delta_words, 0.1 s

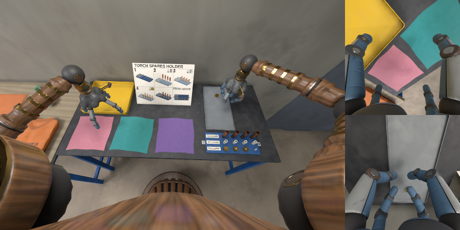R 387 725 571, 0 100 -1, -68 1 73, 45, tips 0 -32 179, 32 0 179, 0 32 179, -32 0 179. L -424 680 438, 0 100 0, 100 0 -3, 195, tips 0 110 179, 110 0 179, 0 -110 179, -110 0 179. Base. Camera 848, 0 86 51, 100 0 0

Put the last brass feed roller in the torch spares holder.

R left 8 away 36 tipaway 1 open 1t500500500i500500501m500500500r499500500 L right 0 tipaway 0 B500500500
